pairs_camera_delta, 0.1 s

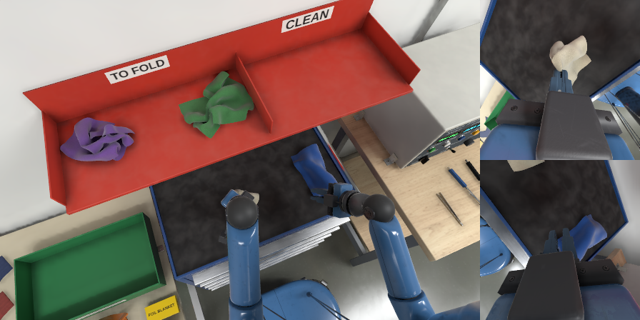R 245 110 925, -47 -6 88, 2 -100 -6, 13. L -6 133 890, -5 5 100, 77 63 0, 2. Base. Camera 991, -2 -44 -90

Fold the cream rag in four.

R: position x=+0 y=+0 z=+0 | L: position x=-24 y=+5 z=-4 rotation rx=+1.5 ry=-0.6 rz=+7.5 grip=-2
